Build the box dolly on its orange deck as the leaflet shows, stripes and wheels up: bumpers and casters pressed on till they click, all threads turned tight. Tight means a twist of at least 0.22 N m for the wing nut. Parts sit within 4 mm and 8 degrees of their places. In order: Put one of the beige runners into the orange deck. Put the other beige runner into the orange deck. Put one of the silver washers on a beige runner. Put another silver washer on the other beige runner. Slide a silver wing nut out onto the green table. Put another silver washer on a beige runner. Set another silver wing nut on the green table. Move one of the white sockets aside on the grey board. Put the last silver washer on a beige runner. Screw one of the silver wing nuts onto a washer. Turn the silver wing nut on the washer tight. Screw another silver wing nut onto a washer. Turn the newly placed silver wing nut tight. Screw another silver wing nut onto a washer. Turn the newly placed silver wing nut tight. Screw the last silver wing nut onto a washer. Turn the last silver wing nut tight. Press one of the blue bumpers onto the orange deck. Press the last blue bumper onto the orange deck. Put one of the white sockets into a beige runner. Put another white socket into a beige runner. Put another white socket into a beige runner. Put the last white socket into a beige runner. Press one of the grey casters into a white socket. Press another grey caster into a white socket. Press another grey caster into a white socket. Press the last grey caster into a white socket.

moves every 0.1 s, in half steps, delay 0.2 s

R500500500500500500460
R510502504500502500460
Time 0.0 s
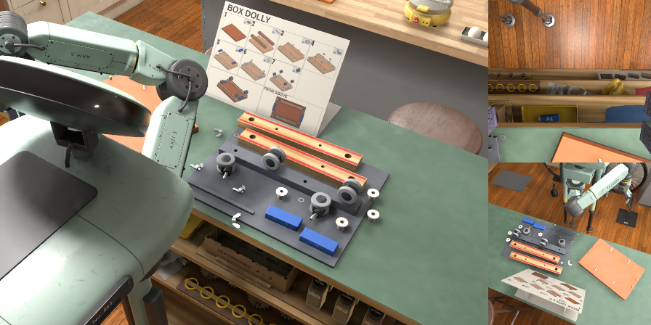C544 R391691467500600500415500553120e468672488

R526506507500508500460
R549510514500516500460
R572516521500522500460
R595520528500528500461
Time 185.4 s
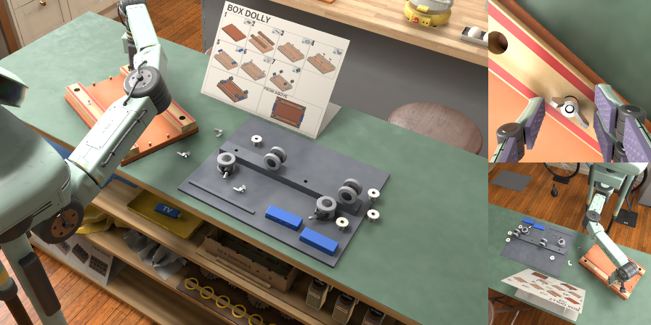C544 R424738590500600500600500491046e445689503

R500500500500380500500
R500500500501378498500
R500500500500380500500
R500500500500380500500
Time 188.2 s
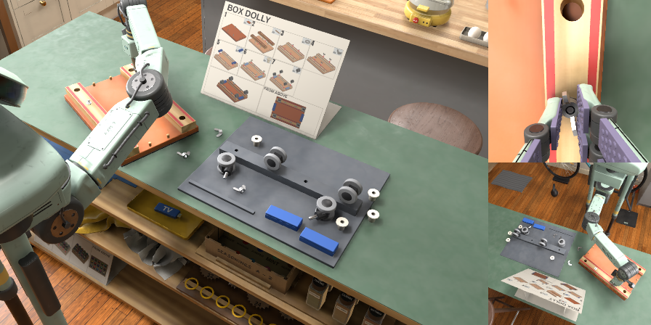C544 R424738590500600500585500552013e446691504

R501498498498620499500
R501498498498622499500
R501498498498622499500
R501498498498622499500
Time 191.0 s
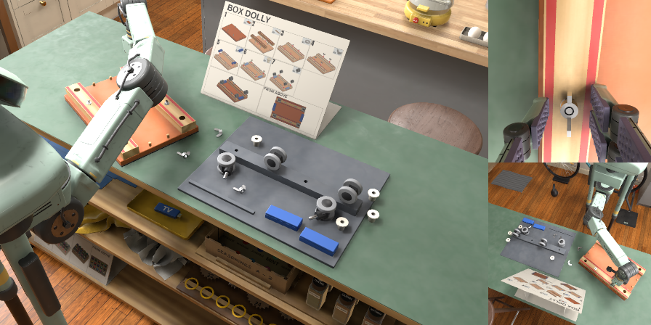C544 R424738590500600500432500427042e443683502

R500500500500380500500
R497500500500380500500
R497502500500380500500
R500500500500382500500
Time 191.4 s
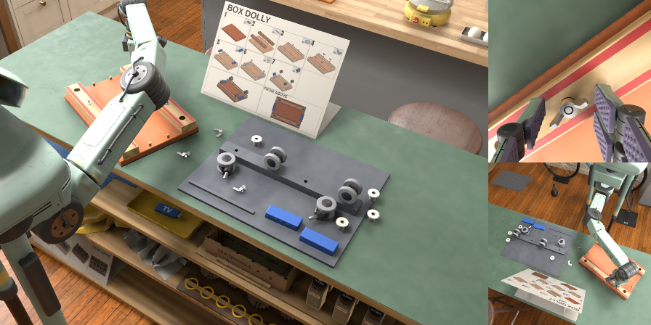C544 R424738590500600500515500401045e444685503

R500500500500380500500
R501500498500380500500
R501500498500378500500
R500500500500378500500
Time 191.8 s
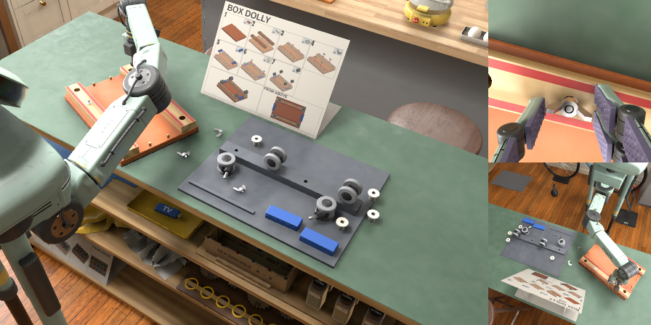C544 R424738590500600500586500449045e445688503

R500502500500380500500
R500500500500380500500
R500500500500380500500
R500500500500382500500
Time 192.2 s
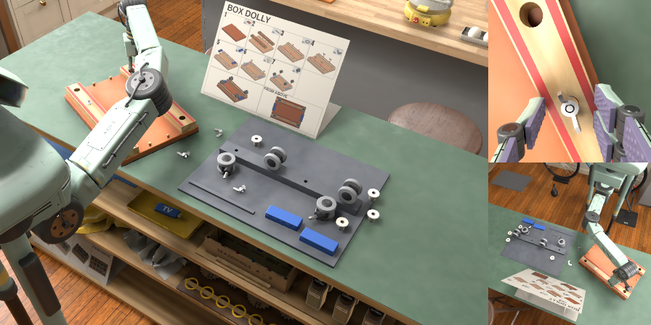C544 R424738590500600500597500526045e446690504

R500500500500382500500
R502500501500380500500
R502500501500382500500
R500500500500382500500
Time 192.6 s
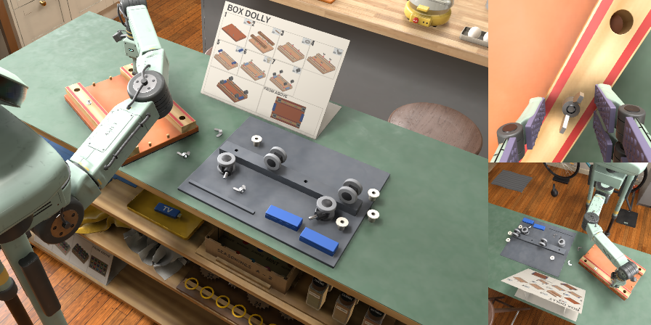C544 R424738590500600500529500596045e446692504

R500500500500380500500
R500500500500378500500
R500502500500382500460
R500500500500382500460
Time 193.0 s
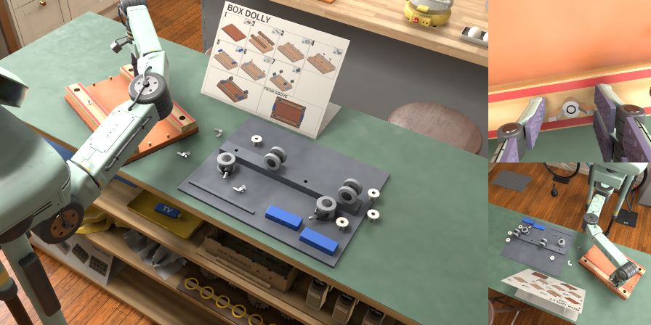C544 R424738590500600500444500583045e446694504

R500500500500386500460
R500500500500432500462
R503500500500484500500
R504500498500546500500
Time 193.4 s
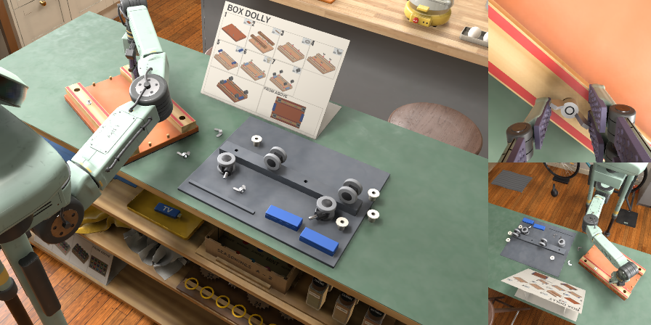C544 R424738590500600500400500509031e446695505

R501498498500596500500
R501498498500616500500
R501498498500618500500
R501498498498618499500
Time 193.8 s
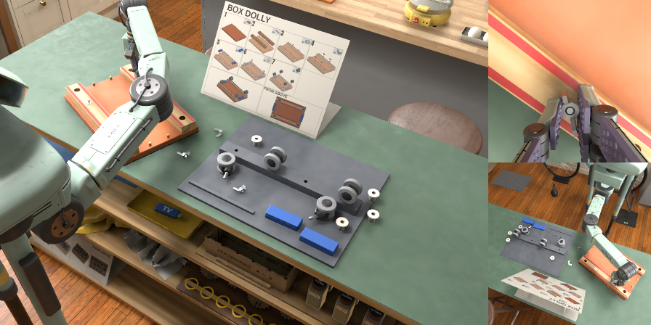C544 R424738590500600500406500534014e446695505

R501498498498618499500
R501498498500620500500
R501498498500622500500
R501498498500620500500
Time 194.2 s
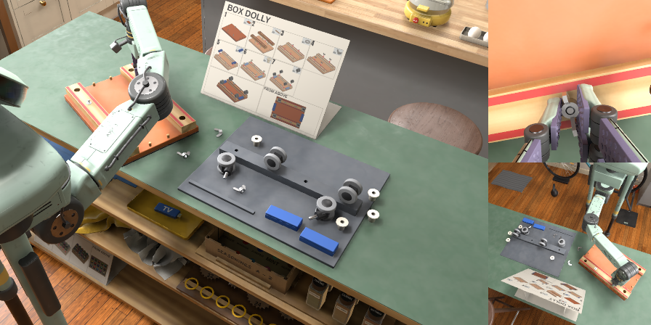C544 R424738590500600500467500594013e446694504

R501498498500620500500
R501498498500620500500
R501498498500620500500
R501498498500622500500
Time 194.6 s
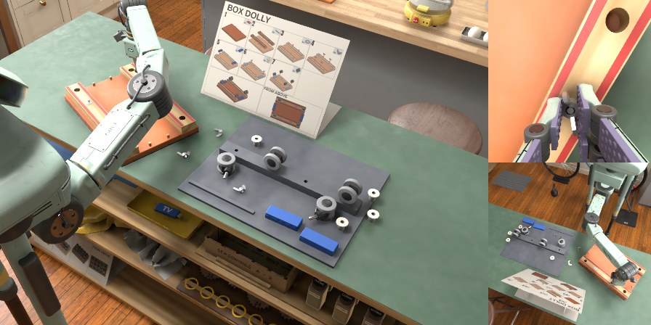C544 R424738590500600500554500584013e446692504

R501498498500622500500
R501498498498618499500
R501498498498622499500
R501498498498620499500
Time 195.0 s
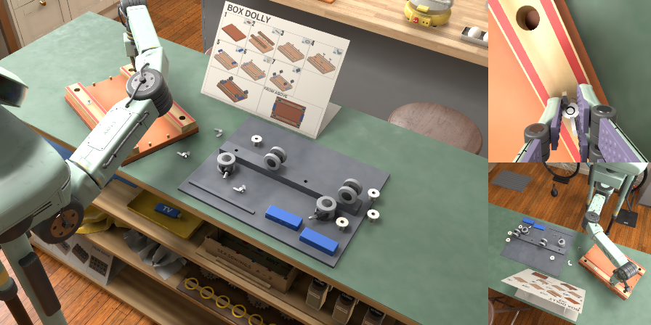C544 R424738590500600500599500511013e446690503

R501498498498618499500
R501498498498620499500
R501498498498620499500
R501498498497618500500
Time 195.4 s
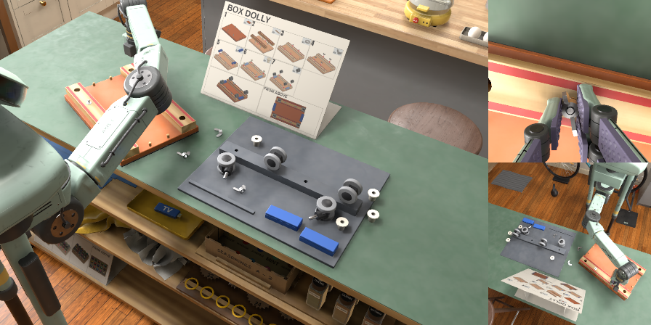C544 R424738590500600500570500429013e445688503

R501498498499620502500
R500498497500618500500
R500498497497618500500
R500498497497618500500
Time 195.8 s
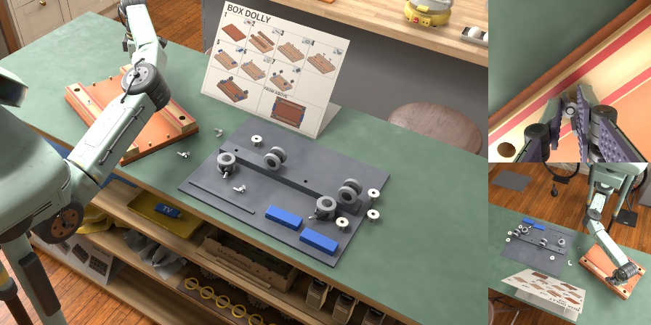C544 R424739591500600500487500401013e444686503

R500498497499614502500
R500498497499570502500
R500498497499524502500
hold
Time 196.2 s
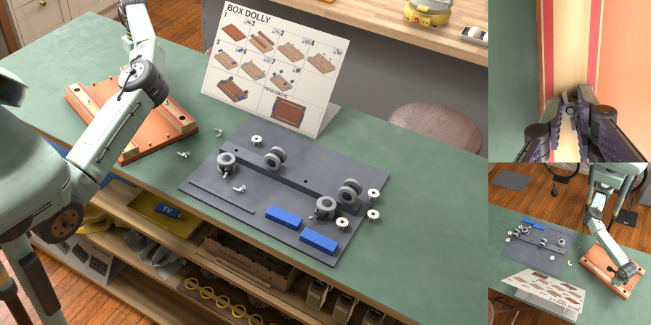C544 R424739590500600500416500446013e443683502

hold
R498498499499500502513
hold
hold
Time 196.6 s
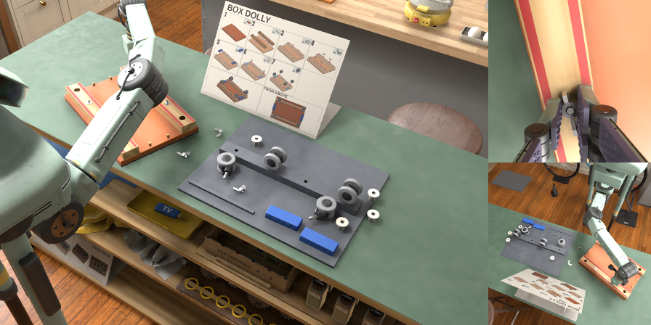C544 R424739590500600500411500455013e443682502

hold
hold
hold
R500500500500492500519
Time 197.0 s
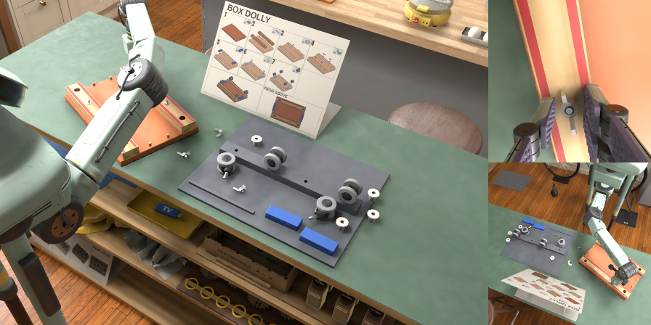C544 R424738590500600500411500455026e443682502

R500500500500450500500
R500500500500406500500
R500500500500386500500
R500500500501380498500
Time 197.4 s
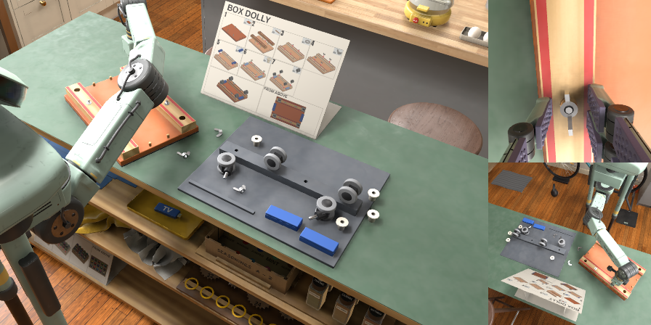C544 R424738590500600500425500434037e443683502

R500500500501378498500
R501502498500378500500
R500500500500382500500
R500500500500380500500
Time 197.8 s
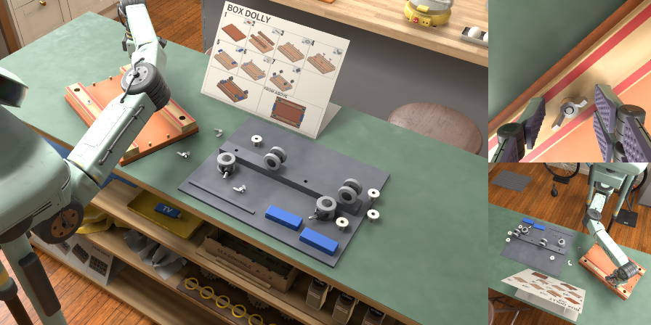C544 R424738590500600500505500400045e444686503

R498500499500378500500
R498500499500378500460
R500500500500380500460
R500500500500390500460
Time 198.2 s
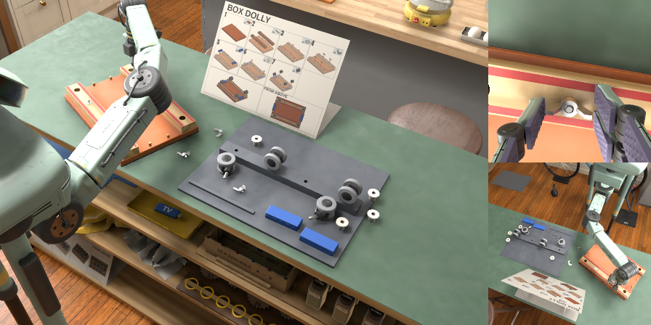C544 R424738590500600500581500442045e445688503

R500502500500432500461
R500500500500478500500
R497500500500526500500
R497500500500560500500
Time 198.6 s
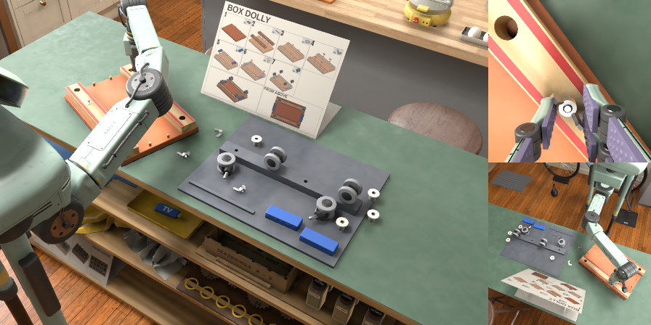C544 R425738590500600500600500501021e446690503

R500498500500572500500
R500498500500568500500
R500498500500566500500
R500498500500566500500
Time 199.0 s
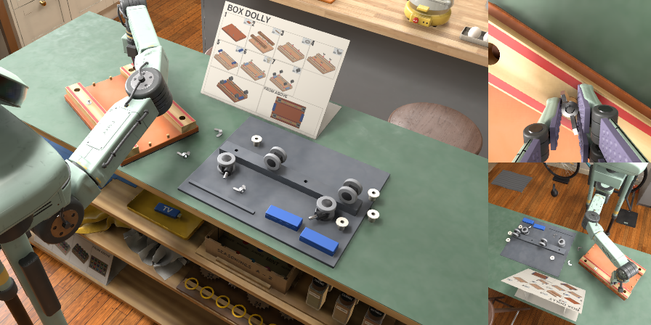C544 R424739590500600500592500462014e446690503

R500498500500566500500
R500498500498562499500
R501498498498540499500
R501498498498516499500
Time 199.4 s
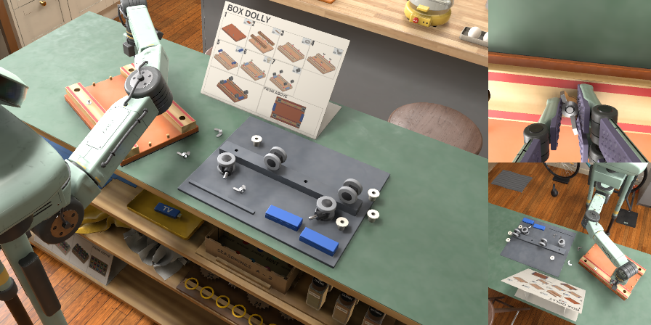C544 R424739590499600500565501424014e446689503

hold
hold
R500498500498504499516
hold
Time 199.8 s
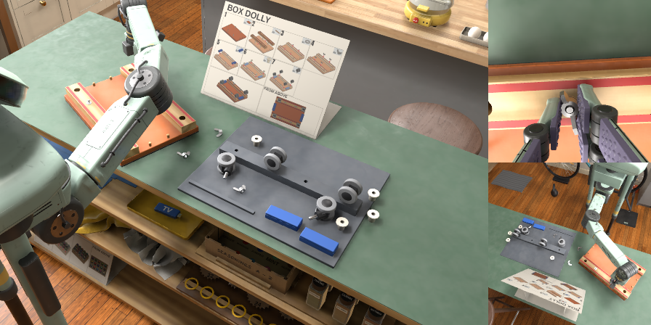C544 R424739590499600501556501417014e446688503

hold
hold
R500502500
hold
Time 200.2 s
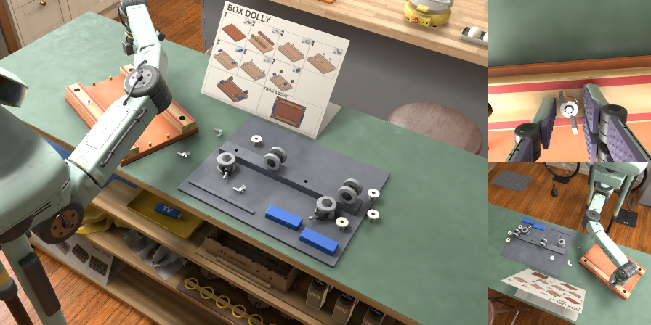C544 R424738590500600500555500416029e445688503

R500492500
R500476497
R505458488498500499500
R515440473497502497500
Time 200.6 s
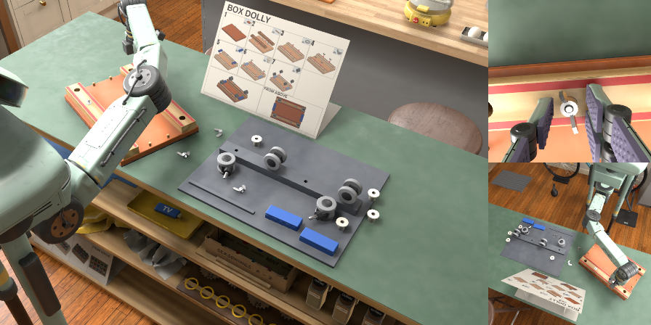C544 R424737590500600500555500416030e445688503

R529440449493504496493e519454463
R544460419490504494500e545456443
R556482397487504491500
R561498388485506492500
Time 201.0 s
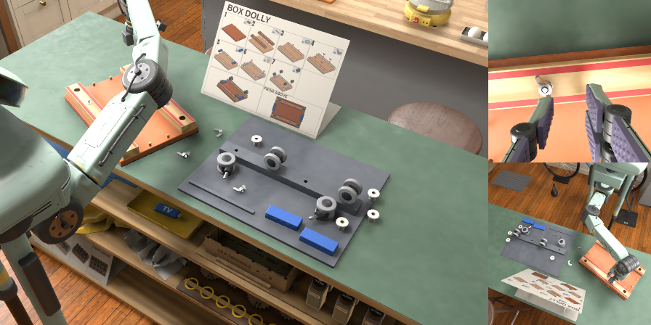C544 R428726582502600497553496415028e446681499

R561504386484506494500
R562508384483506493500e564502424
R562508384483508493500e559506424
R562508387483508493500e547496419
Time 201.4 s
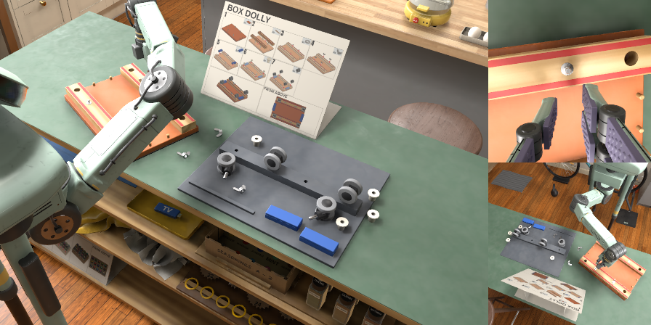C544 R441725558508599487549485414023e460674482

R561510386484506491500e539490417
R558520391485506492500e533494420
R551540406486506495500
R535562435489504498500
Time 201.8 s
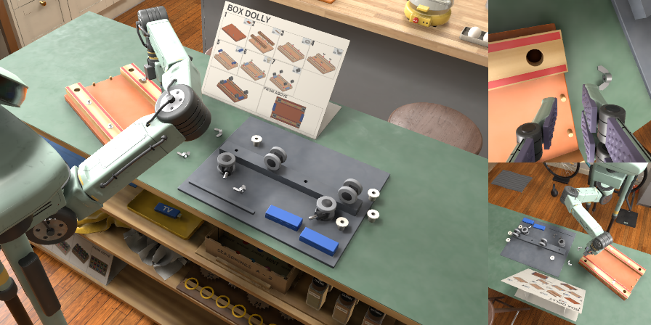C544 R454727533513596476543473414023e471673464

R520568462491502498500
R509554484
R501532496
hold
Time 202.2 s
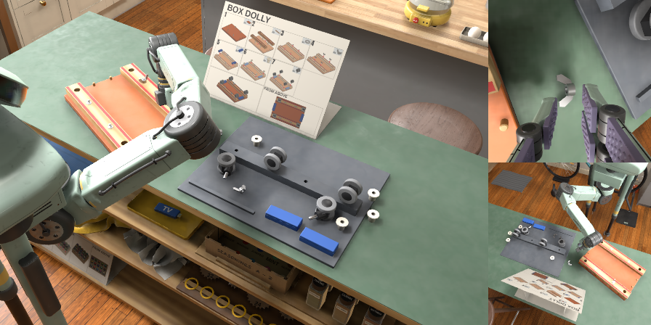C544 R460740521515594469540466415023e476676453

R500502500
R500500500
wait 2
R495508496500498500500
R492518491
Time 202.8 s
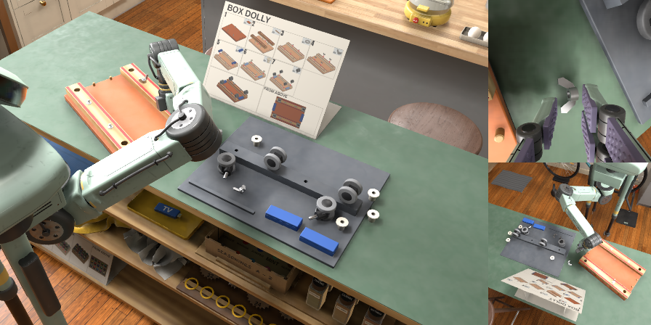C544 R461742520515594469540465415023e477678453

R489524488500498500500
R489526488
R492522493
R498516499
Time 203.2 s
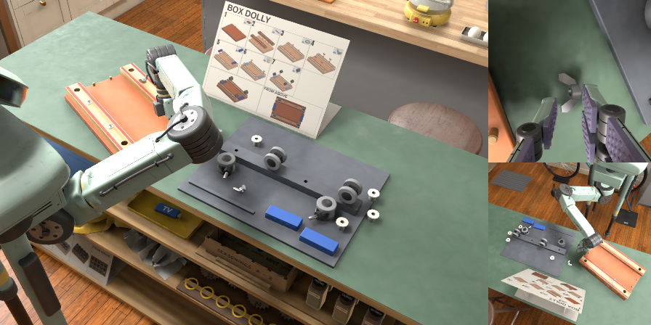C544 R459745519515594469541465416023e478678452

R501508498
R501502496
R502502494
R504502493502498501500
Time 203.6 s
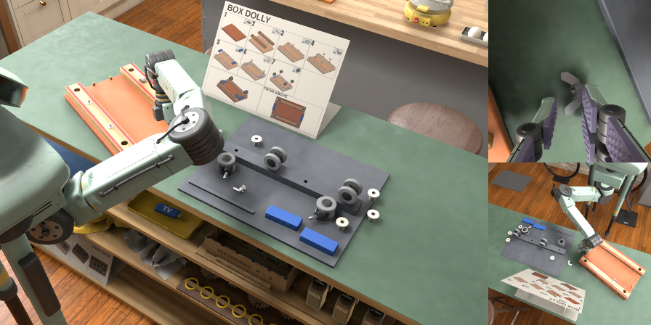C544 R458749518515594469541465416023e478680452

R504502493506498502500
R502502491510500506500
R502502491513502509500
R504502493516500509500
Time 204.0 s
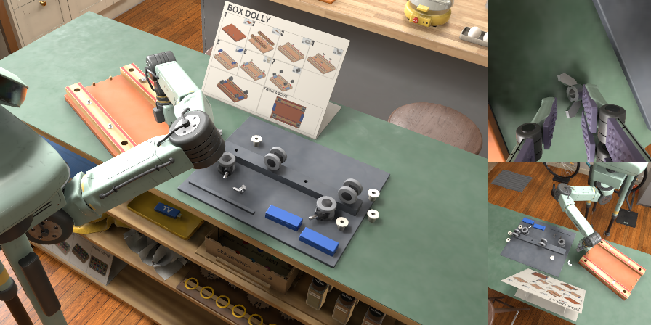C544 R459749516515595472542468415023e479680450

R504504493516500509500
R504504493516500509500
R504500493515500508500
R505494491513500506507
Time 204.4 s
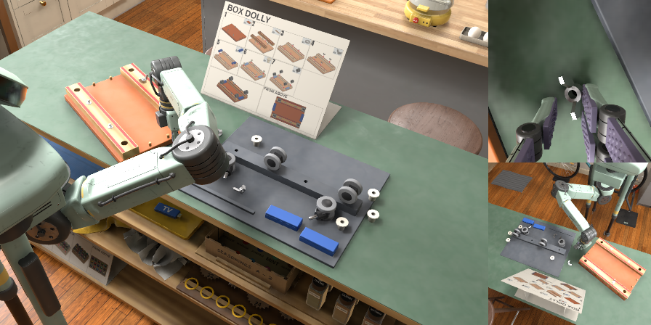C544 R460749514509598483544481412023e481681440

R505480494509500505500
R507468498507500504500
R516462500510500506500
R523468501515500508500
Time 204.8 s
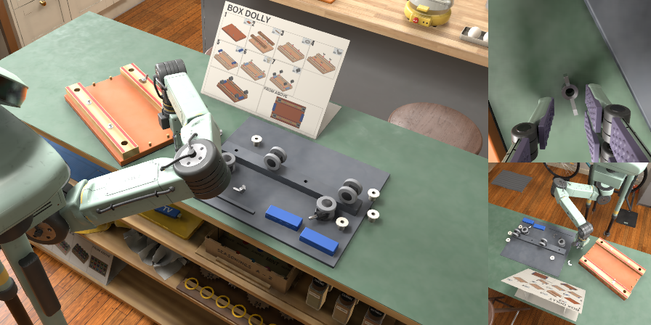C544 R461747513504600492544491411030e482683432

R517480502512500505500
hold
hold
hold
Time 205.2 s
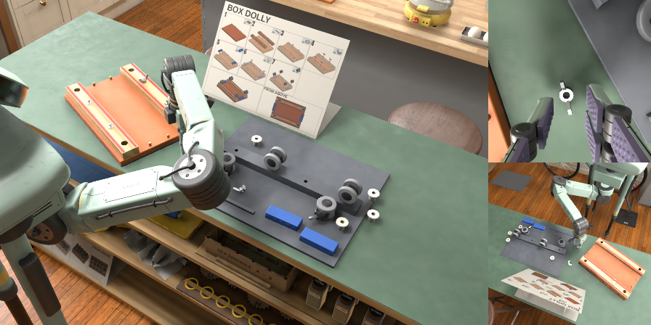C544 R464741513501600500545500410030e483684425

hold
R500504500499492502500
R499508502500482503500
R499514502502472501500
R499518502500466500500
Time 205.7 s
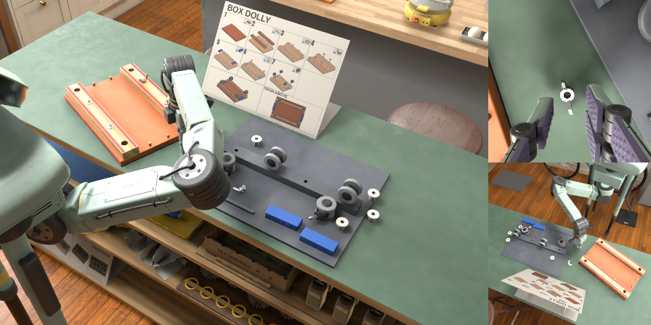C544 R464741513500600500547500412030e483684425

R499528502500474500500
R499534502500486500500
R500532500
R500524500500500500470
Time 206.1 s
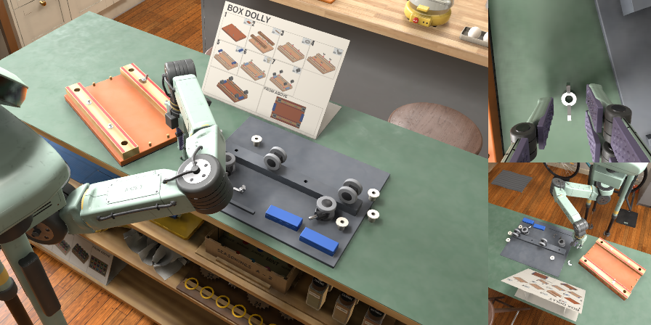C544 R464745514500600500564500423030e484689426

R500514497
R500504500
R500500500
hold
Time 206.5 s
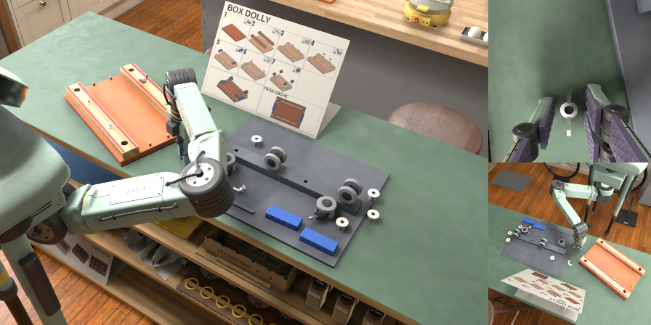C544 R464751514499600500566500425025e485691426

hold
hold
hold
hold
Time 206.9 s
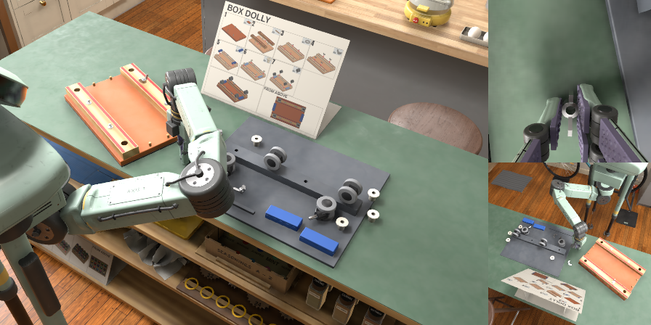C544 R464751514499600500566500425014e485691426

hold
R500486500500498500500
R497468503500494500500
R486446509500478500500
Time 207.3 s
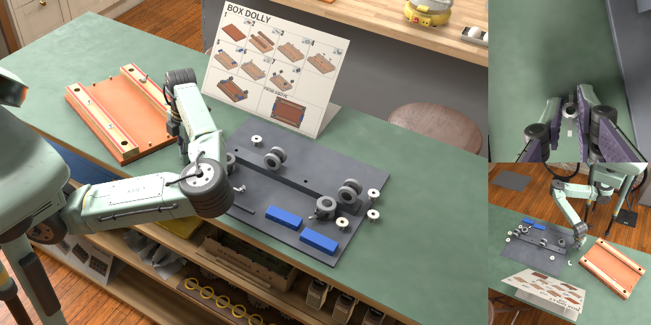C544 R464751514499600500566500425013e485691426

R476436516500456500500e497488524
R460444524500432500500e498496541
R450458530500414500500e501506554
R445476532500408497500
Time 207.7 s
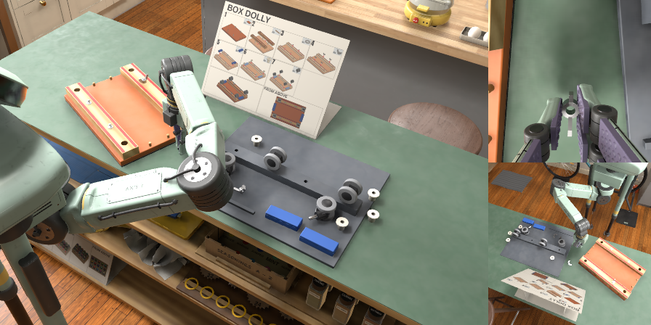C544 R461741516499600500577501437013e484688428

R443486535501404498500
R443494535500404500500
R444494533500404500500
R444494533500404500500e487492555
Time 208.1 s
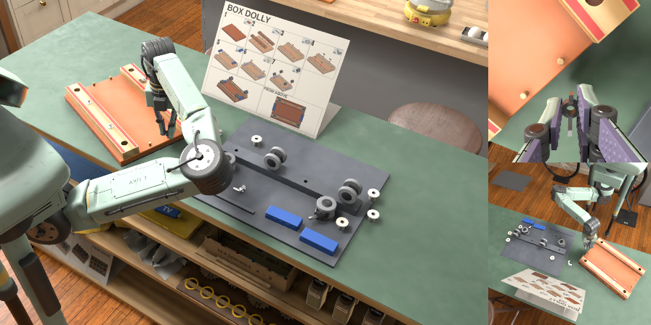C544 R449734523500600500600500500013e484690441

R443494535500402500500e484488555
R443492535502404501500
R443494535502404501500e481498555
R446494535500402500500e475486553
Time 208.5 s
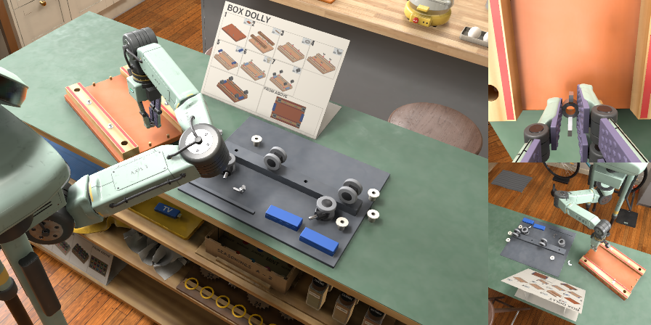C544 R437733530500600500575500567013e482690454

R444492533500404500500
R443492535502402501500
R444494533502402501500e471492551
R444494533501404498500e466482548
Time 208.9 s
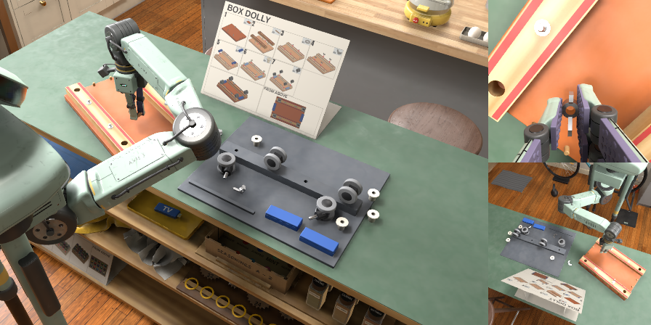C544 R425731538500600500512500599013e477690467

R443492532501402498500
R444494533502404501500
R446494535502404501500e462492546
R444492533501404498500e459486544
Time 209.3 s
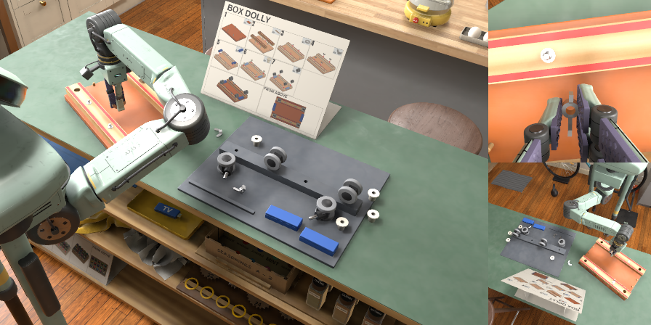C544 R413729545500600500441501581013e470689479

R443490532501404498500e456500550
R443494535502402501500e457514552
R446496535502406501500
R450494530500412500500
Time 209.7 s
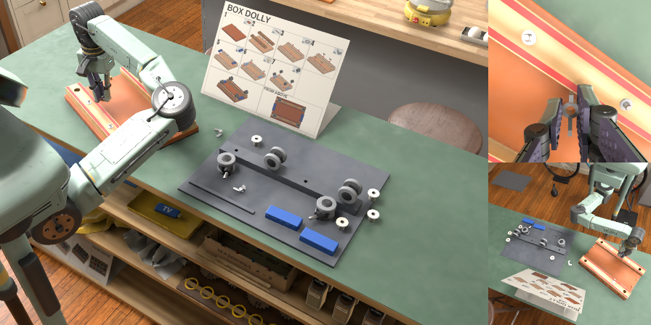C544 R400728553500600500402500522013e461689490

R456494526501424498500
R467496519502444501500
R478498513502462501500
R491500508500482500500
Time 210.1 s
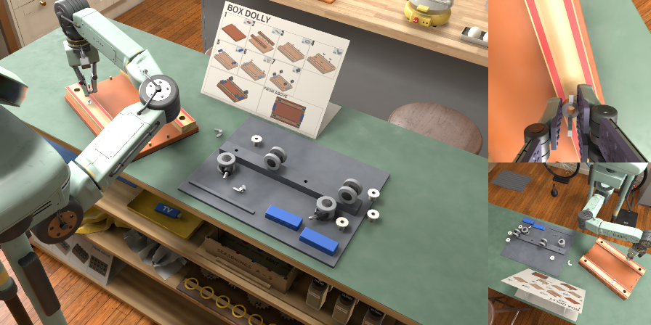C544 R390727560500600500409500458013e452692500

R497500503500494500500
hold
hold
hold
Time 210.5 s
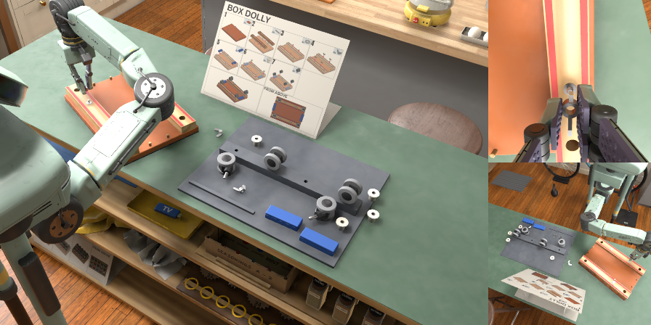C544 R387726562500600500418500443013e449692502

R500516500
R500534500
R500540500
R500538500
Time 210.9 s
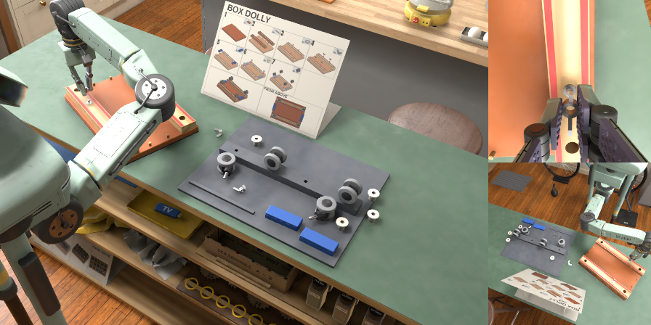C544 R387729561500600500418500443013e449693502

R500524500
R500512500
R500510500
R500514500
